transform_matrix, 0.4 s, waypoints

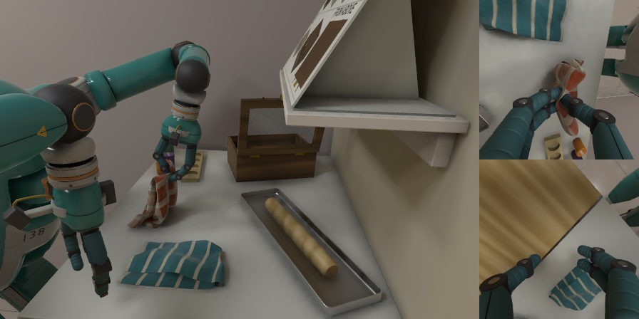R 379 -196 935, 1 0 -100, -76 66 0, 56, tips 0 -37 145, 12 36 147, -12 35 146. L 380 135 944, -24 -2 -97, -97 -6 24, 0, tips 0 10 145, 12 -2 146, -12 -2 146. Base. Camera 648 -545 1269, -15 92 -37, 99 17 2
right matrix: -0.655 -0.756 0.007 0.379 -0.756 0.655 0.001 -0.196 -0.005 -0.005 -1.000 0.935; gripper: 0.056; thumb: 0.000 -0.037 0.145; index: 0.012 0.036 0.147; middle: -0.012 0.035 0.146
left matrix: 0.062 -0.970 -0.236 0.380 -0.998 -0.058 -0.025 0.135 0.011 0.237 -0.971 0.944; gripper: 0.000; thumb: 0.000 0.010 0.145; index: 0.012 -0.002 0.146; middle: -0.012 -0.002 0.146
base: 0.000 0.000 0.000

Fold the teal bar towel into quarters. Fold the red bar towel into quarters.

right matrix: -0.655 -0.756 0.005 0.379 -0.756 0.655 0.001 -0.196 -0.004 -0.003 -1.000 0.934; index: 0.012 0.037 0.147; middle: -0.012 0.036 0.146
left matrix: 0.063 -0.936 -0.346 0.442 -0.998 -0.054 -0.037 0.138 0.016 0.347 -0.938 0.888; thumb: 0.000 -0.012 0.134; index: 0.012 0.015 0.137; middle: -0.012 0.013 0.138
